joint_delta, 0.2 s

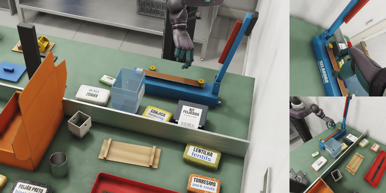R joints 51 42 45 119 17 -13 -72, 550 -52 959, 21 -15 -96, 90 42 13, 41, tips 15 19 124, 24 75 125, 6 75 125, -10 40 66, -22 39 59. Torso joints 741. Base. Camera 1840 -242 2055, -70 2 -71, 0 100 4

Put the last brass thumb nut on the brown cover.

R679505565533370596447499t500500500i500500500m500500500r500500500l500500500 B500500500
